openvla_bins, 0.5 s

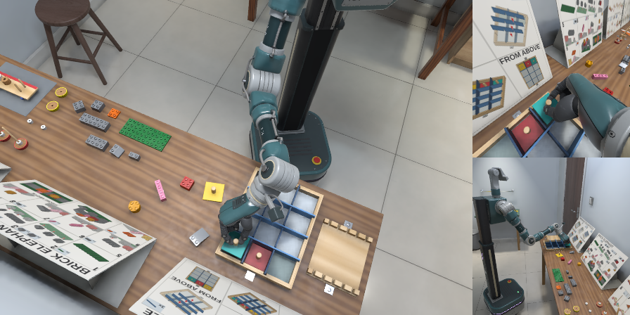R -2 213 824, 2 83 56, -100 4 -1, 3, tips 16 34 124, 17 58 125, 7 45 62, -10 43 56, -22 42 51. Base. Camera 901, 3 -46 -89

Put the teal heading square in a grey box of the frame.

128 129 130 128 128 128 0 128 128 128 127 129 129 128 128 128 128 128 128 128 128 128 128 128 128
